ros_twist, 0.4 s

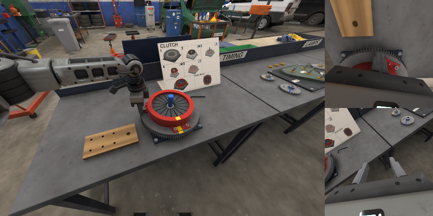R 343 -530 229, 76 -7 -64, -9 -100 0, 60. L 487 99 74, 1 0 -100, 99 10 1, 0. Base. Head 0 44. Camera 122 0 440, 72 0 -70, 0 -100 0

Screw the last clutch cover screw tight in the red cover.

right_twist: {linear: {x: 0.000, y: 0.000, z: 0.000}, angular: {x: 0.00, y: 0.00, z: 0.00}}
right_gripper: {position: 0.060}
left_twist: {linear: {x: 0.061, y: 0.007, z: -0.001}, angular: {x: 0.00, y: 0.00, z: 0.00}}
left_gripper: {position: 0.000}
cmd_vel: {linear: {x: -0.002, y: 0.001}, angular: {z: 0.003}}
head: {pan: 0.00, tilt: 0.00}
